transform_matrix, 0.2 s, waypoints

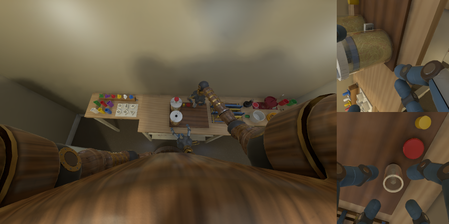R 615 -330 111, 0 0 -100, 87 -48 0, 67, tips 0 -43 179, 42 0 179, 0 43 178, -43 0 179. L 308 -135 107, 76 11 -64, -34 -77 -54, 97, tips 0 17 179, 100 0 179, 0 -100 179, -17 0 179. Camera 93 -8 1131, 40 -3 -92, -8 -100 0
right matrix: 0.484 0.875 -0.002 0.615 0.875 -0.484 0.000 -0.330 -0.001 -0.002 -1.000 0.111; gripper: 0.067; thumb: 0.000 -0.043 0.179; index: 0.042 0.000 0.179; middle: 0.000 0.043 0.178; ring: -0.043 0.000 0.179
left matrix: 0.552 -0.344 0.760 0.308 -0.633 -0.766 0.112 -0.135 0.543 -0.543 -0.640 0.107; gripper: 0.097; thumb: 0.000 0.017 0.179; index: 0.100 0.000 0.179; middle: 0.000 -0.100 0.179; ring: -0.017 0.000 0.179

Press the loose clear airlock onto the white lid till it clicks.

right matrix: 0.484 0.875 -0.002 0.615 0.875 -0.484 -0.001 -0.329 -0.002 -0.002 -1.000 0.094; gripper: 0.045; thumb: 0.000 -0.031 0.179; index: 0.031 0.000 0.179; middle: 0.000 0.032 0.178; ring: -0.030 0.000 0.179
left matrix: 0.552 -0.344 0.760 0.309 -0.633 -0.766 0.112 -0.135 0.543 -0.542 -0.641 0.107; middle: 0.000 -0.101 0.178
